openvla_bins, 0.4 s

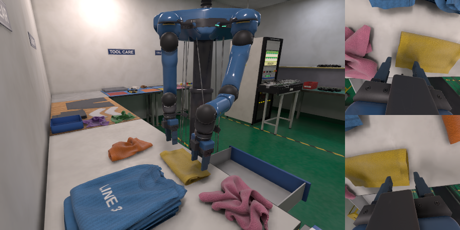R -4 138 951, 7 98 18, -47 -13 87, 60. L 114 201 742, -5 92 40, -47 -37 80, 60. Base. Camera 1278, -1 -96 -29

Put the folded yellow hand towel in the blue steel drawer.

132 168 135 131 136 133 170 120 165 142 124 137 128 170 128 128 128
